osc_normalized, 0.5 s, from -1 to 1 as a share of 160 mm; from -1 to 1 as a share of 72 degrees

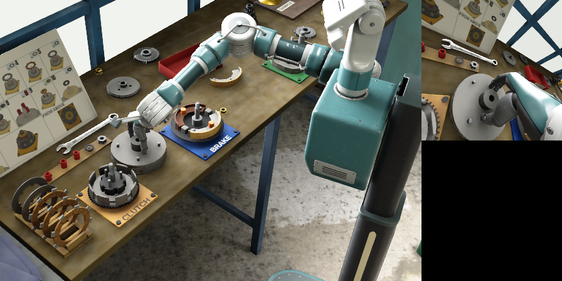R 603 74 905, 0 0 -100, 76 -65 0, 61, tips 15 8 124, 24 86 125, 6 84 125, -10 40 63, -21 40 57. Base. Camera -75 1145 2044, 29 -69 -67, -91 -42 3

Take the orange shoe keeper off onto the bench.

[0.002, 0.000, 0.208, 0.000, 0.000, 0.000, -0.26, 0.000, 0.000, 0.000, 0.000, 0.000, 0.000, 0.000, 0.000, 0.000, 0.001, 0.000, 0.010, -0.003, 0.000, 0.007, 0.000, 0.000, 0.000]
